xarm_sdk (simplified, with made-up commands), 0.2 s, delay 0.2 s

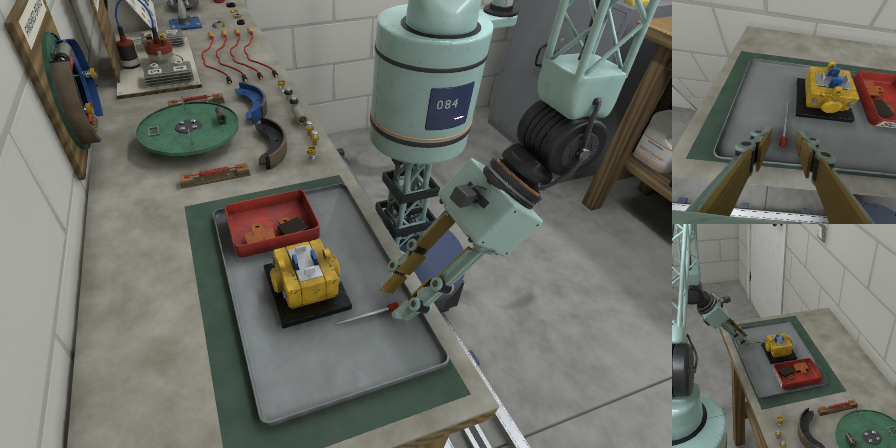R 620 -368 45, -2 -61 -79, -100 3 0, 48. Base. Camera 1028 -633 637, -69 25 -68, 34 94 1
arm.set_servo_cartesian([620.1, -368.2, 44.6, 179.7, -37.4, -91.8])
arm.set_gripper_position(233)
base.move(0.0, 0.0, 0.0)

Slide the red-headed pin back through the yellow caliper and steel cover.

arm.set_servo_cartesian([619.8, -371.8, 34.1, 179.9, -37.4, -91.8])
arm.set_gripper_position(178)
base.move(-0.2, 0.0, 0.0)
